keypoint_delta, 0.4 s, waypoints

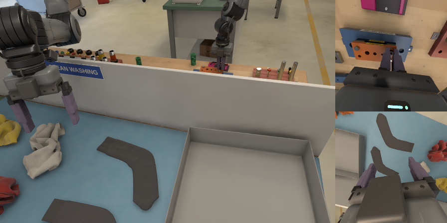R -300 342 376, 4 97 -24, -99 0 -16, 94. L 220 640 1047, 0 100 0, 92 0 -39, 10. Base. Camera 727, -6 66 75, 100 9 0

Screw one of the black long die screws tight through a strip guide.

R500500500 L500501500478500493523500507 B500500500
